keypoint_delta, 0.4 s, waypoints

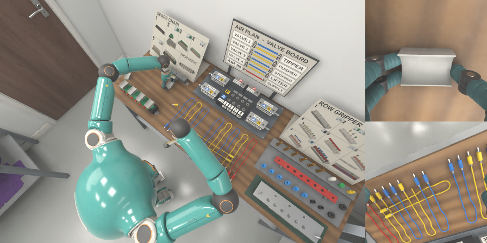R -42 817 201, 0 100 0, -51 0 86, 126, tips 0 -75 146, 12 74 147, -12 74 147. L -150 1028 673, 1 100 1, -55 2 -84, 53, tips 0 36 145, 12 -35 147, -12 -34 146. Base. Camera 1905, -5 93 36, 100 6 0

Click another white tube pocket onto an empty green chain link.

R500500500 L500497500508500512492501488t500497500i500501500m500502500
